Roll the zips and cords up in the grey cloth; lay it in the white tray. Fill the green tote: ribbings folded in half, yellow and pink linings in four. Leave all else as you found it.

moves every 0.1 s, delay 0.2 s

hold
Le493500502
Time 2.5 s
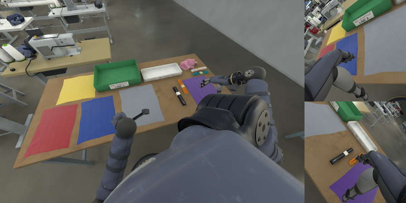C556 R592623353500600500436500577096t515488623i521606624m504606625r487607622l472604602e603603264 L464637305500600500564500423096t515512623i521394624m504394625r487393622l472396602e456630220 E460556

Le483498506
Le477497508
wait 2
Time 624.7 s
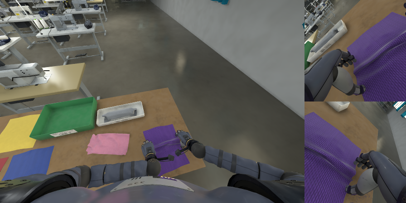C552 R550688307499600503475497597063t515509625i521587626m504587625r488587622l473588609e619605244 L498688291499600504525504403067t515493624i521411626m504411625r488410621l472409608e425629252 E500552

Rt500497500i500499500m500499500
Rt500501500i500497500m500497500r500497500l500497500 Lt500499500i500503500m500504500r500503500l500503501
Rt500500499 Lt500495500i500501500m500501500
Rt501508499i500496500m500497500r500497500 Lt500489500i500503500m500502500r500503500
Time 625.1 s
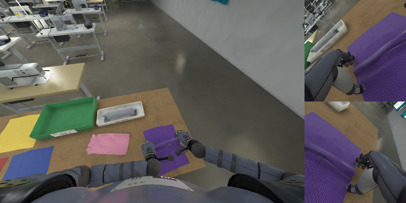C552 R550688307499600503475497597059t515510625i521584626m504584625r488586622l473587610e619605244 L498688291499600504525504403067t515494624i521412626m504412625r488411621l472411609e425629252 E500552

R500500499t500500499i500499500m500499500 L500500501t500498500i500501500
Rt500506500i500495500m500496500r500496500l500497500 Lt500499500i500503500m500504500r500504500l500503500
Rt500499500i500498500m500497500r500497500l500498500 Lt500499500i500501500m500501500
Rt500505500i500497500m500499500r500497500l500497500 Lt500493500i500503500m500502500
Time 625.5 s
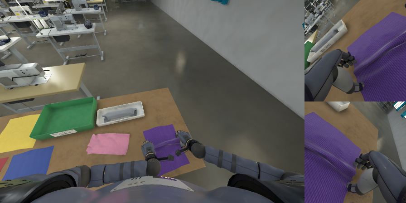C552 R550688307499600503475497597053t515514624i521581626m504582625r488583622l473584609e619604244 L498688291499600504525504403059t515488624i521414626m504414625r488414621l472413609e426629253 E500552

Rt500499500i500500499m500499500 Lt500499500i500501500
Rt500502500i500497500m500497500r500496500l500497500 L499500500t500495500i500503500m500503500r500504500l500504500
Rt500503500i500497500m500497500l500497500 Lt500501500i500503500m500503500r500503500l500502500
Rt500501500m500497500l500498500 Lt500498500i500501500m500501500r500503500l500503500
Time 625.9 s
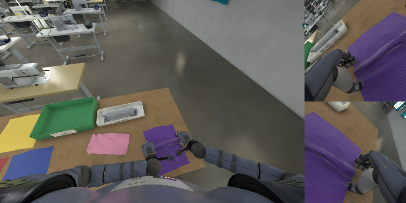C552 R550688307499600503475497597048t515516624i521579625m504579626r488579622l473581609e619604244 L498688291499600504525504403053t515485624i521417626m504416625r488418621l473416609e425629253 E500552

Rt500505500i500497500 Lt500491499i500505500m500502500
R500500499t500502500i500497500m500496500r500497500l500498500 Lt500498500i500505500m500505500r500504500l500504500
Rt500503500m500499500l500496500 L500500501
Rt500510498i500494499m500496499 Li500503500m500505500
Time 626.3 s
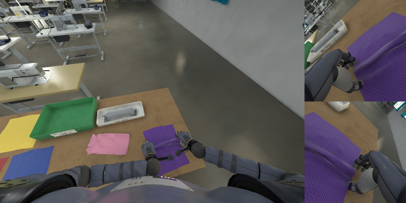C552 R550688306499600503475497597040t515520624i521575626m504576625r488576622l473579609e619604244 L498688291499600504525504403043t515479624i521421626m504420625r488421621l473419609e425629253 E500552

Rt500503500i500498500m500499500 Lt500497500m500499500
Rt500507499i500496499m500497499r500496500l499496500 Lt500498500i500504500m500503500r500503500l500502500
Rt500497501i500501500m500501500 Lt500497500i500503500m500501500r500503500l500504500
Rt500505499i500497499m500498499 Lt501491498i500506499m500505499
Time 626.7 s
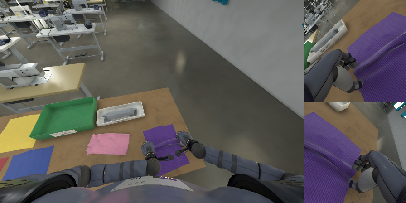C552 R550688306499600503475497597031t515525624i521571625m504573625r488573622l473575609e619604244 L498688291499600504525504403041t515479624i521425626m504423625r488424621l473422609e425629253 E500552

Rt500497501i500500501m500498501 Lt500499500i500501500m500501500
Rt500502500i500499500m500499500 Lt500494499i500504499m500502500
Rt500507499i500497500m500498500 Lt499505501i500499500
Rt500498500i500501500m500499500
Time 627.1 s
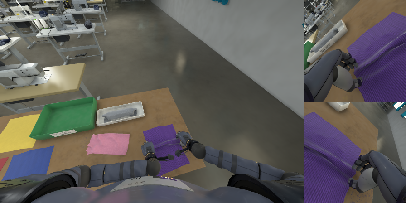C552 R550688306499600503475497597029t515526624i521570625m504571625r488570622l472572609e619604244 L498688291499600504525504403033t515475624i521429625m504426625r488427621l473425609e425629253 E500552

R500502500i500501500 L499502500
R500504500 L499504500t500502500m500501500
R500506500 L500507500
R500508500 L500508500
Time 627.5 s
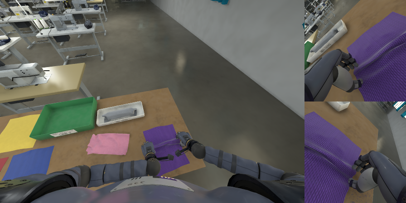C552 R550688306499600503475497597030t515525624i521570625m504570625r488570622l472572609e619605244 L498688291499600504525504403036t515479624i521428625m504427625r488427621l473425609e425629253 E500552

R500509500 L500508500
R500507500 L500507500
R500504500 L500505500
R500503500
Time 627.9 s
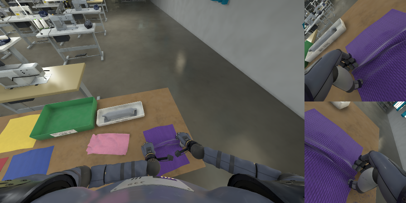C552 R550692306499600503475497597031t515524624i521570625m504570625r488570622l472572609e617606243 L498692291499600504525504403036t514479624i521428625m504428625r488427621l473425609e426630252 E500552

L500503500
hold
Rt500502500m500499500r500495500l500495500 L499503500t501500501
Rt501506500i500498500m500498500 L499503500
Lt502501501
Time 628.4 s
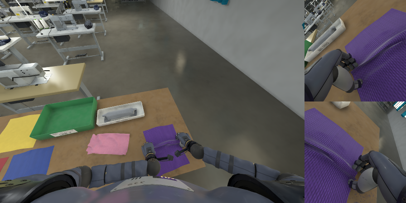C552 R550692307499600503475497597031t515524624i521570625m504570625r488569622l472571609e617607244 L498692292499600503525504403035t514478624i521428625m504428625r488427621l473425609e426630252 E500552

R500503500501500500500i500498500
Ri500498500m500498500r500498500l500498500
Rt500501500r500498500l500497500
Ri500499500r500498500 Lt502500500i500499500r500503500l500503500
